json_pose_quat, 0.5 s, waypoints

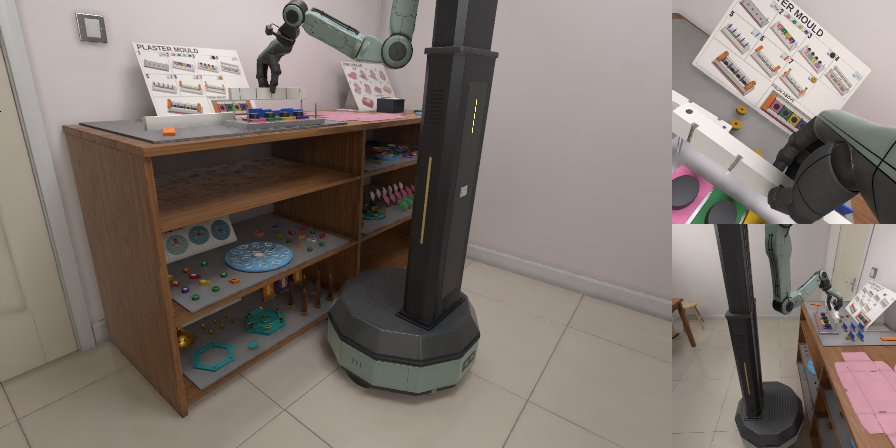R 475 250 1014, 2 0 -100, 100 -5 2, 15, tips 20 39 148, 30 73 150, 8 73 150, -14 52 67. Base. Camera -679 1173 1045, 62 -70 -35, -74 -67 2
{"arm": {"position": [0.475, 0.250, 1.014], "rotation": [0.005, 0.726, 0.687, 0.006], "gripper": 0.015, "thumb": [0.020, 0.039, 0.148], "index": [0.030, 0.073, 0.150], "middle": [0.008, 0.073, 0.150], "ring": [-0.014, 0.052, 0.067]}, "base": [0.000, 0.000, 0.000]}

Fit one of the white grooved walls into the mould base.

{"arm": {"position": [0.476, 0.251, 1.004], "rotation": [0.007, 0.726, 0.687, 0.003], "gripper": 0.000, "thumb": [0.023, 0.066, 0.138], "index": [0.028, 0.059, 0.145], "middle": [0.007, 0.060, 0.144], "ring": [-0.014, 0.051, 0.068]}}
